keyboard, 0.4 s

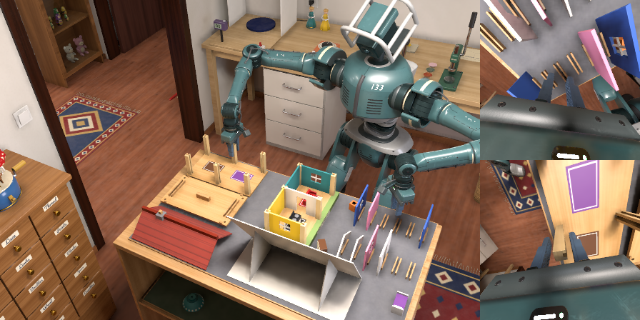R -112 1333 1627, 0 100 0, -49 0 -87, 36. L 471 1293 1207, -1 100 0, -23 0 97, 24. Base. Camera 1419, -4 65 76, 100 6 0

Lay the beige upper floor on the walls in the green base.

R> f3 w1 x27
